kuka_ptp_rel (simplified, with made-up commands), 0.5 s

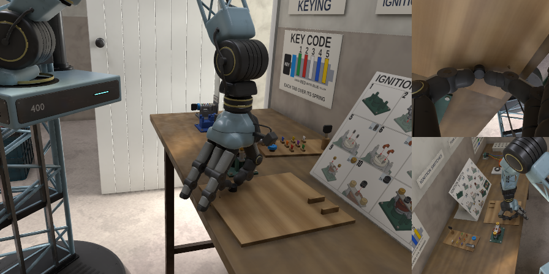R joints -33 39 -30 118 36 32 89, 620 84 22, -1 0 -100, -38 -93 0, 12, tips 0 -20 158, 30 109 170, 0 15 161, -30 108 170. Torso joints 470. Camera 887 -555 376, -44 83 -33, 88 48 3

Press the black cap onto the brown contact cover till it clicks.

PTP_REL {A1 -3.91, A2 -4.66, A3 -3.44, A4 0.17, A5 -4.46, A6 4.20, A7 2.34}
GRIP(0.0)
SET_index({index_x 0.0, index_y 2.4, index_z -1.8})
SET_ring({ring_x 0.0, ring_y -4.5, ring_z 1.7})
